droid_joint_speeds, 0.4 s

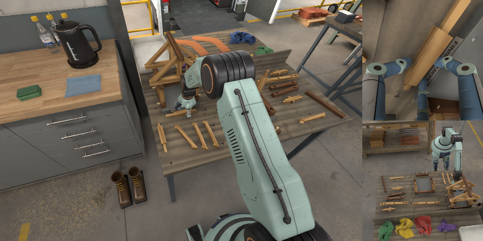R joints 2 54 76 0 32 1, 632 -20 801, 19 -1 -98, 98 -4 19, 45, tips 0 -31 146, 26 15 147, -26 15 147. Torso joints 283. Base. Head -17 53. Camera 43 188 1526, 58 -18 -80, -30 -96 0

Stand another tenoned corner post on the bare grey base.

[0.00, 0.00, 0.00, 0.00, 0.00, 0.00, 0.85, 0.000, 0.031, 0.000, -0.026, -0.015, 0.000, 0.025, -0.015, -0.001, 0.000, 0.000, 0.000, 0.000, 0.00, 0.00]
